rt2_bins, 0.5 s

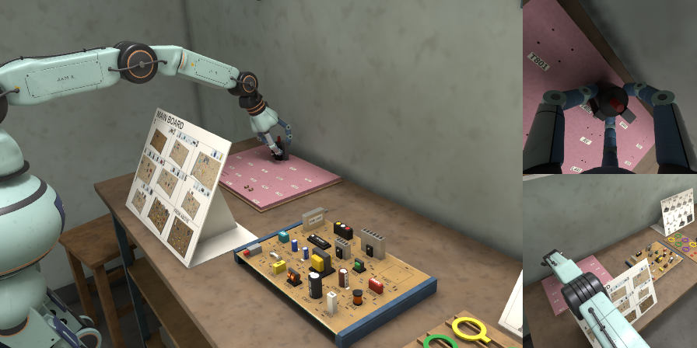R 790 46 58, 42 -5 -91, 32 -92 20, 41, tips 0 -28 146, 26 15 147, -24 14 146. Base. Camera 4 -1241 626, 44 80 -40, 85 -52 -9

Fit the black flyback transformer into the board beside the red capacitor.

0 128 128 152 128 128 128 208 128 128 128 129 129 128 129 129 128 128 128 128
